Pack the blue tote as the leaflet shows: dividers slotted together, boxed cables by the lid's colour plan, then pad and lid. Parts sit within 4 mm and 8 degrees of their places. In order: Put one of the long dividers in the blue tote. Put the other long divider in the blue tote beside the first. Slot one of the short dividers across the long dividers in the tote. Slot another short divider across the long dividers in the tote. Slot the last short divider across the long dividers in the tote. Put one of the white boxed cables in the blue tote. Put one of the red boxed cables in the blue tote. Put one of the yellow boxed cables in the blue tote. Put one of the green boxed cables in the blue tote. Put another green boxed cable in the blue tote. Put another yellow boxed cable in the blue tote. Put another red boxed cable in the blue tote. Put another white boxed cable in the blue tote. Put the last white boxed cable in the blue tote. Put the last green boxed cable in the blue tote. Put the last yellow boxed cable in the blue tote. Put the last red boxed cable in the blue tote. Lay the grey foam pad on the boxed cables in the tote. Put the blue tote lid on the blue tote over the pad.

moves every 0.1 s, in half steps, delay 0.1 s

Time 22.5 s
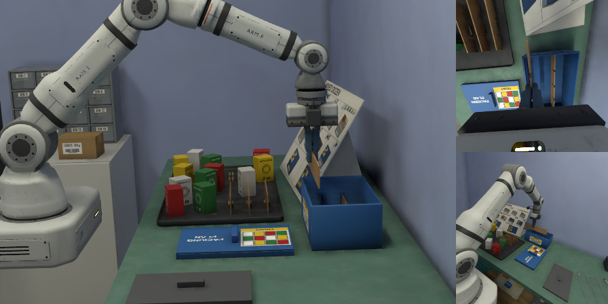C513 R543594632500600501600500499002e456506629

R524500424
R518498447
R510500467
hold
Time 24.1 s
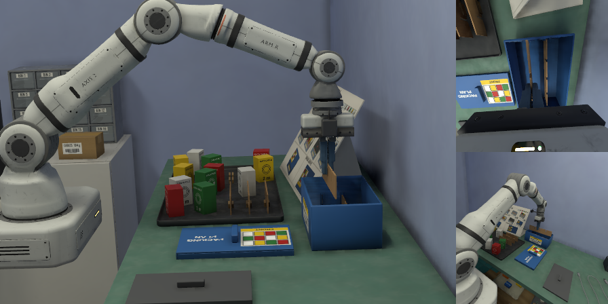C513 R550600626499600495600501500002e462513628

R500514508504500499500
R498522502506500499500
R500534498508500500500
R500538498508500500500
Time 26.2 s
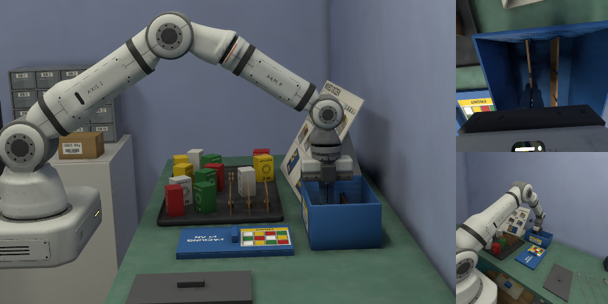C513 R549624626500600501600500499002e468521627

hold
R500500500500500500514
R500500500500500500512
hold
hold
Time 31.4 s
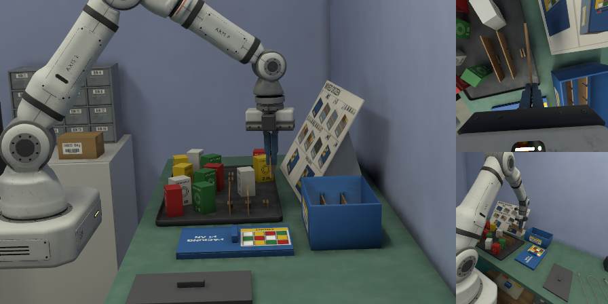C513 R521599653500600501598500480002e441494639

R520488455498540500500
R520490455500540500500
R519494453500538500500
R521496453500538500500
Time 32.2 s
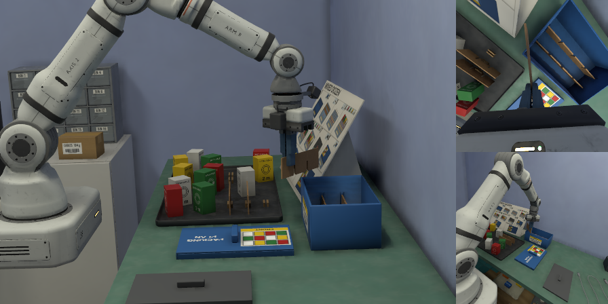C513 R530596632500600501567500426002e446497630

R522498455500538500500
R520500455500540500500
R519500453500540500500
R520500455500538500500
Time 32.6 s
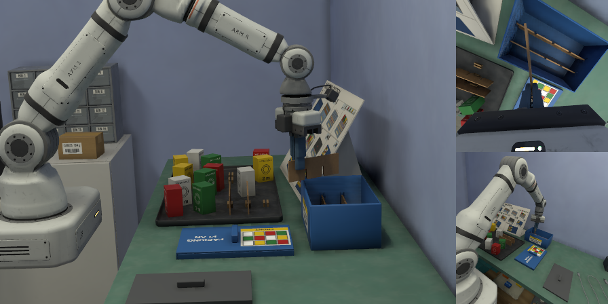C513 R535596622500600501543501410002e450500625

R520500455500538500500
R520498455500538500500
R520500455500538500500
R518500460500534500500
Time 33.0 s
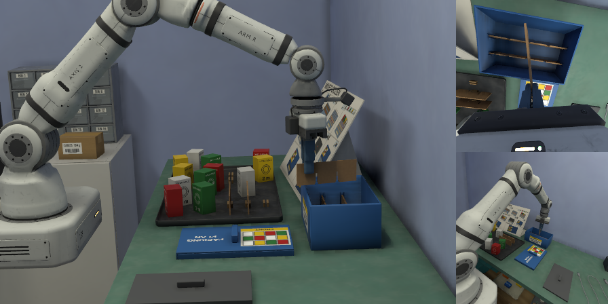C513 R539596613500600501516501401002e453504621

R516500466498530498500
R509500476498522498500
R505498485500512500500
R503498493
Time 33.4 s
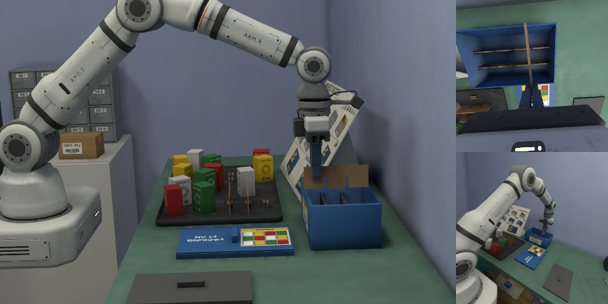C513 R542596607500600500500500400002e455506619

R502500498500502500500
hold
hold
hold
R506506501501500506500
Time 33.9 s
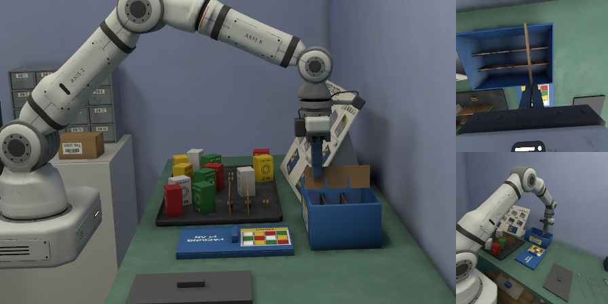C513 R542596607500600501498501400002e455506618

R512512500502500512500
R514516497501500514500
R510516498500500510500
R508510500
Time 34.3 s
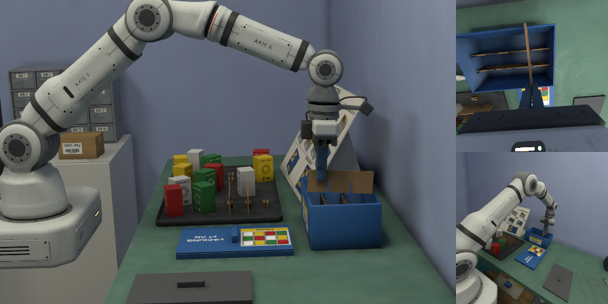C513 R544598607493600501498501400002e460512618

R508508500
R504516499499500496500
R502528500500500492500
R498544500500500488500
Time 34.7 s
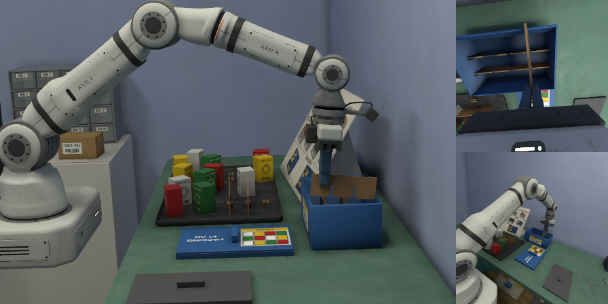C513 R545600607492600501498501400002e462514617

R496554501499500486500
R496538501
hold
hold
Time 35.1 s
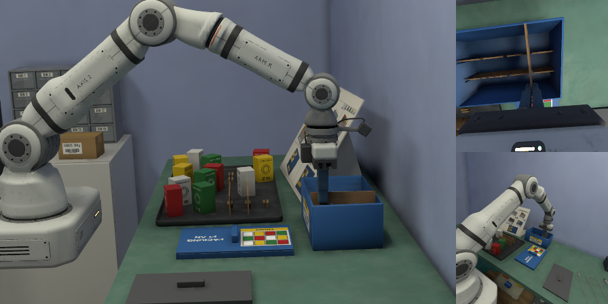C513 R545610607500600501498501400002e461513617

hold
hold
R500504498500498500500
R502510498500496500500
R502520498
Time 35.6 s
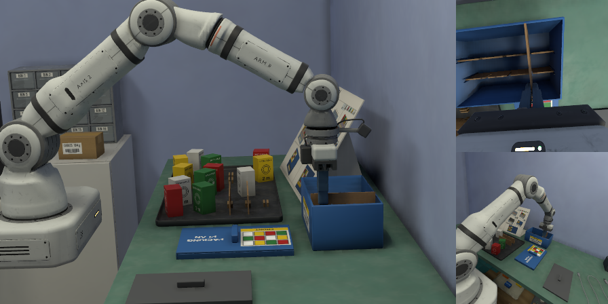C513 R545611606500600501500501400002e462513617

R500528498
R498536500
R500540500
R500540500
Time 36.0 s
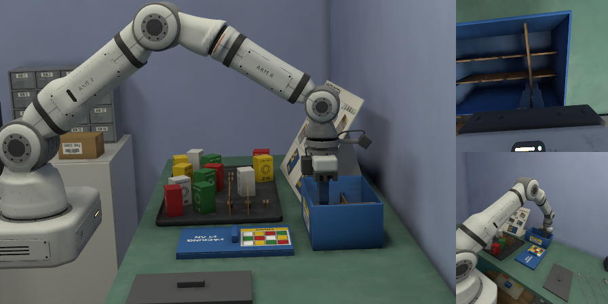C513 R545618606500600501500501400002e464516617

R498536500
R498524500
R500512500
R500506500
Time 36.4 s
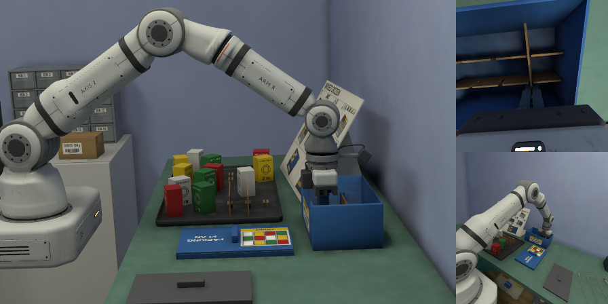C513 R545624606500600501500501400002e465518617

hold
hold
R500502500500500502514
R500502500500500502512
hold
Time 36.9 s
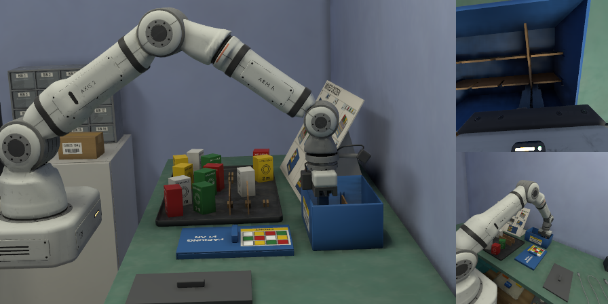C513 R545624606501600501500501400002e465518616

hold
hold
hold
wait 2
R500480500
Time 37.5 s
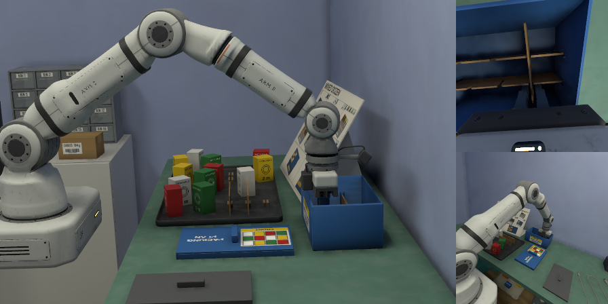C513 R545624606500600501500501400014e466519616

R500456500
R498424500
R495406505500496500500
R484424524500484500500
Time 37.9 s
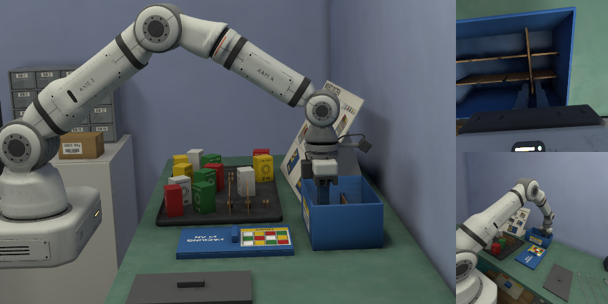C513 R545613606500600501500501400014e461513617

R470454543500470500500
R464480554500462500500
R462490556500462500500
R462498554500462502500
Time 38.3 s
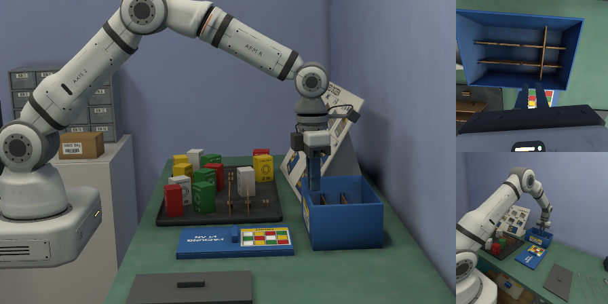C513 R540604614501600501519501402014e456506621

R462500554500462500500
R462500554500462500500
R462500554500462500500
R462502554500462502500
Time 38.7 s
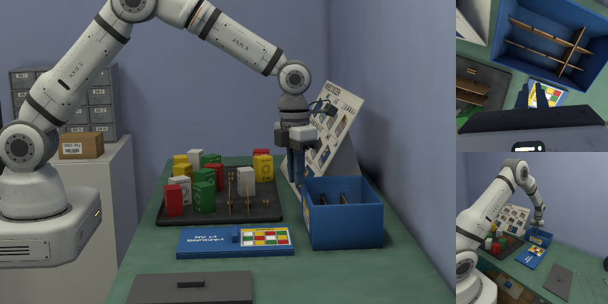C513 R532604626500600501546501411014e450500627

R462502554500462502500
R462500556502462500500
R462502554502462500500
R464502554500462500500
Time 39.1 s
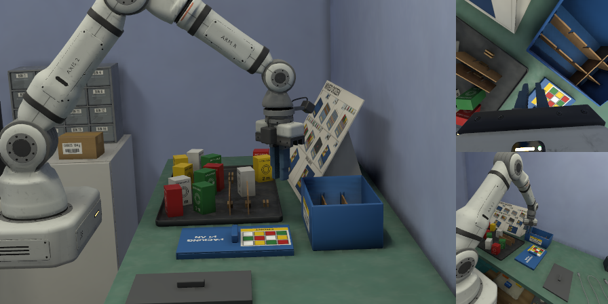C513 R522604639500600501572501430014e443495633

R464502554500462500500
R462500554500462500500
R462500554500462500500
R464500554500462500500
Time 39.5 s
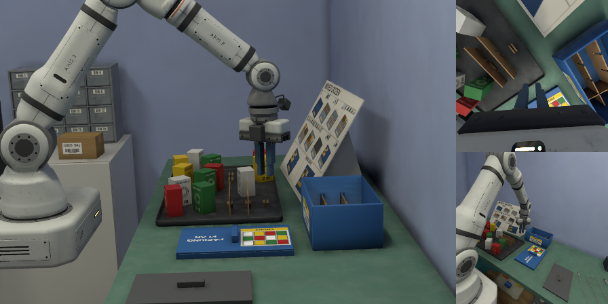C513 R514605651500600501589500454014e438492638

R462502554500462502500
R462502554500462502500
R464500554500464500500
R467500547502468500500
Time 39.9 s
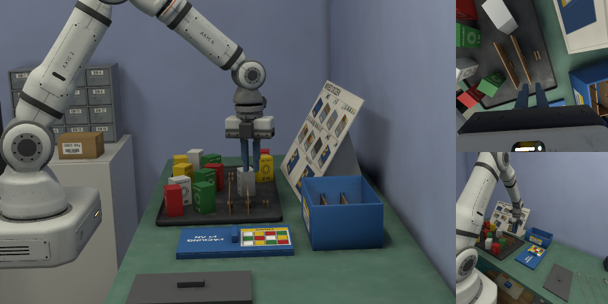C513 R507605661500600500597501477014e435491642

R473502540502472500500
R481502528500480500500
R487500517500488500500
R495498507
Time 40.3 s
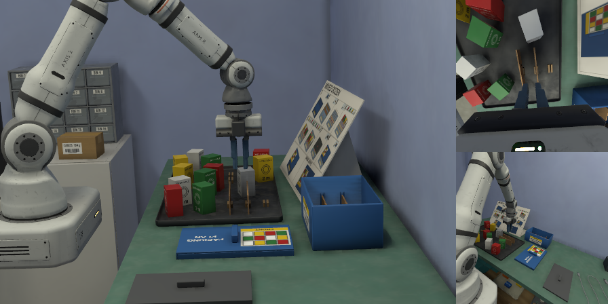C513 R501605670500600500600500499014e432489645

hold
R500500500
hold
hold
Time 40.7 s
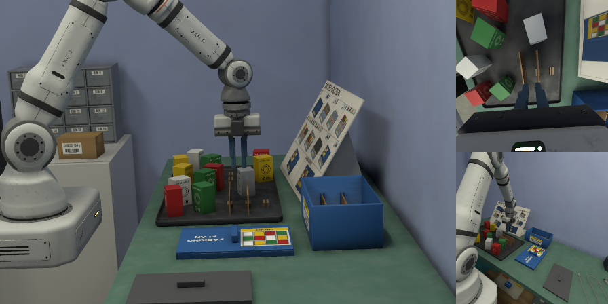C513 R500605670500600501600500500014e432489645

R500500500
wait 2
R484510503
R471522506
R469540508
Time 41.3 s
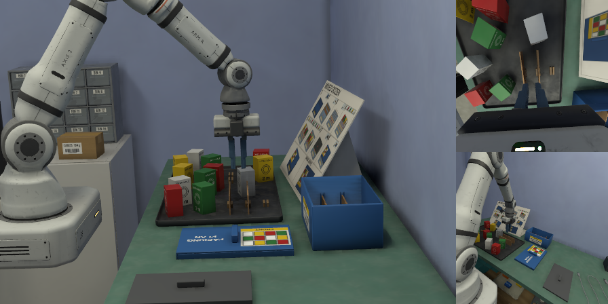C513 R499606671500600501600500499014e431489645

R477554507
R486562503
R494558501
R500546500
